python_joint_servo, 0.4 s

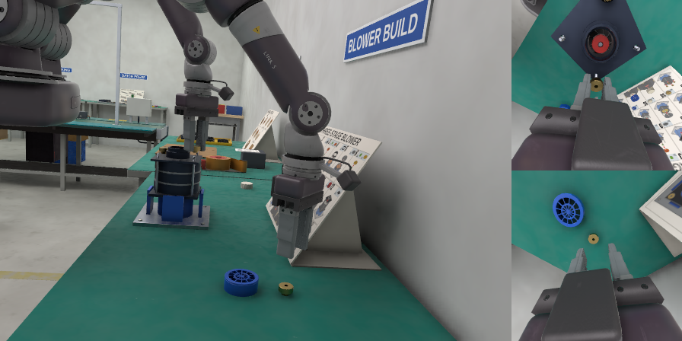R joints 27 59 22 60 -1 39 -153, 501 -417 87, -1 0 -100, 81 58 -1, 43. L joints -33 31 24 90 0 34 145, 413 -39 198, 0 0 -100, 92 38 0, 24. Torso joints 805. Base. Camera 188 -964 326, 38 91 -18, 92 -37 9
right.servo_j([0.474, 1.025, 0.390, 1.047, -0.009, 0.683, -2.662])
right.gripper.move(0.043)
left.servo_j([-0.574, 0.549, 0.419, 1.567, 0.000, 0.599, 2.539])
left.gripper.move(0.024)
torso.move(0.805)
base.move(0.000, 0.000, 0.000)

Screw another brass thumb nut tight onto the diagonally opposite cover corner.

left.servo_j([-0.574, 0.558, 0.422, 1.563, -0.002, 0.595, 2.540])
left.gripper.move(0.000)
